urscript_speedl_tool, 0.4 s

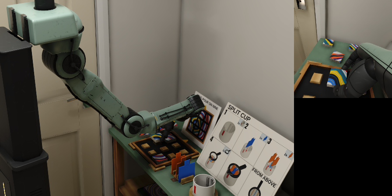R 68 1111 1856, -39 91 -13, -30 0 95, 30, tips 19 22 149, 19 87 150, 8 54 76, -13 52 68. Camera 1962, 0 44 90, 100 -1 0

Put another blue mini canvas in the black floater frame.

speedl(in_tool([-0.014, 0.005, 0.032, 0.00, 0.00, 0.00]), a=5)
rq_move(222)
set_thumb([0.000, 0.000, 0.000])
set_index([0.000, 0.000, 0.000])
set_middle([0.000, 0.000, 0.000])
set_ring([0.000, 0.000, 0.000])
